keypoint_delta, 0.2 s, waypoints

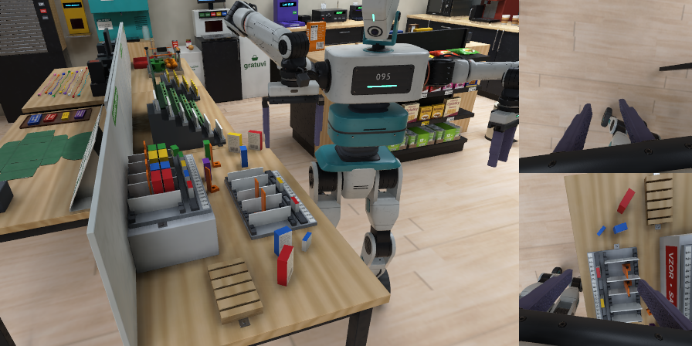R 81 414 922, 0 100 0, -100 0 -5, 128. L 752 542 1024, 4 100 -7, -84 0 -54, 54. Base. Camera 706, -1 49 87, 100 3 0

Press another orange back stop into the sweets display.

R500501498500500501500500501 L500501498500499501500499501 B497500497
